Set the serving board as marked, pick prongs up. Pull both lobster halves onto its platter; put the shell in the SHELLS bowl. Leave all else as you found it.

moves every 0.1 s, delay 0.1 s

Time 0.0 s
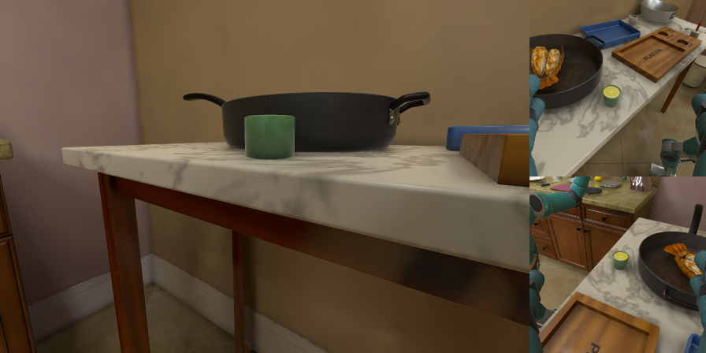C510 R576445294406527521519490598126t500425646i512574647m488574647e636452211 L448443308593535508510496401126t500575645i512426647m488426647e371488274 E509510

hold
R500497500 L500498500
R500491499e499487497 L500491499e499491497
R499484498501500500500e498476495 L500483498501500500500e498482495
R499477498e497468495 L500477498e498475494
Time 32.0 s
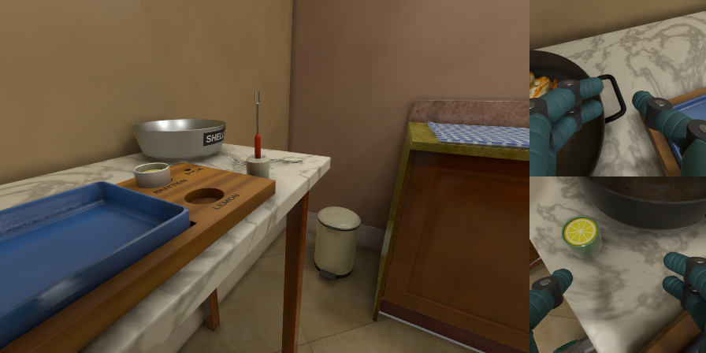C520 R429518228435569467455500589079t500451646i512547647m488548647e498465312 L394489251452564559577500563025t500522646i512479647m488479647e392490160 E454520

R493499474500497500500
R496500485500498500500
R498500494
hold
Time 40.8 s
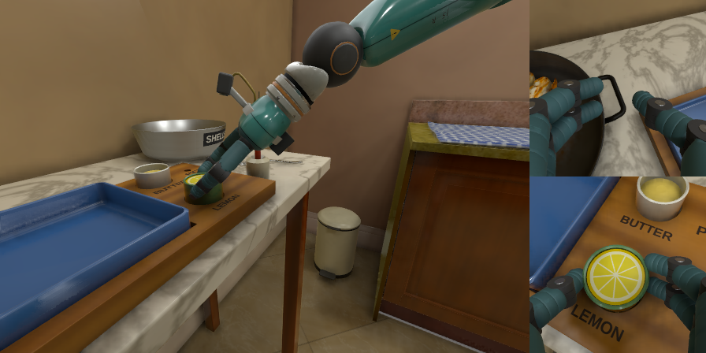C520 R479532328428569501501500600049t500465645i512531646m488531646e587458326 L394489251452564559577500563025t500522646i512479647m488479647e393490160 E454520

hold
Rt500506499i500495499m500495499
Rt500501500i500499500m500499500
Rt500498500i500502500m500501500
Rt500497500i500503500m500503500
Rt500497500i500504500m500504500
Rt500493500i500509500m500509500
Rt500494500i500509500m500509500
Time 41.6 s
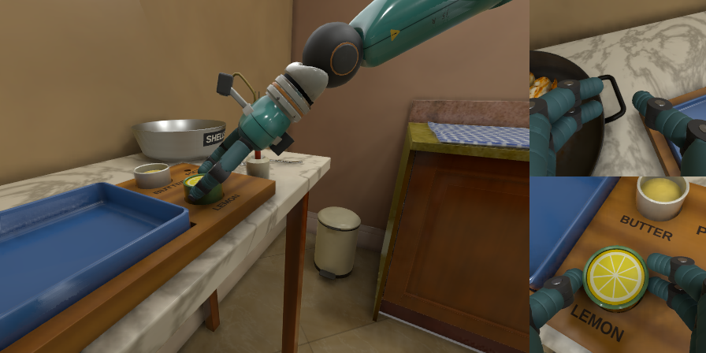C520 R479532328428569501501500600056t500461646i512534647m488535647e587458326 L394489251452564559578500563025t500522646i512479647m488479647e393490160 E454520

Rt500496500i500507500
hold
hold
hold
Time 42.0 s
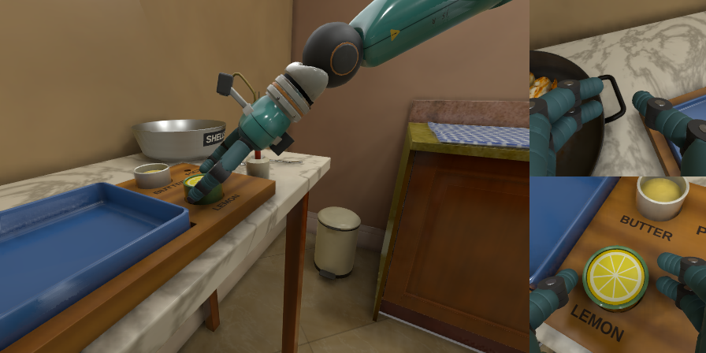C520 R479532328428569501501500600069t500456646i512542647m488543646e587458326 L394490251452564559578500563025t500522646i512479647m488479647e393490160 E454520

hold
R502496500
R504490499
R508481499
R514475500500501500500
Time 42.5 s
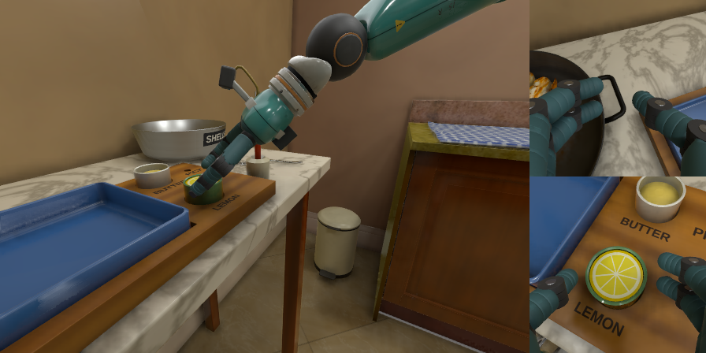C520 R480528328428569501501500600069t500456646i512542647m488543646e590456324 L394490251452564559578500563025t500522646i512479647m488479647e393490160 E454520

R525474499500503501500
R535477498500506502500
R544484498501509504500
R548490500501511505500
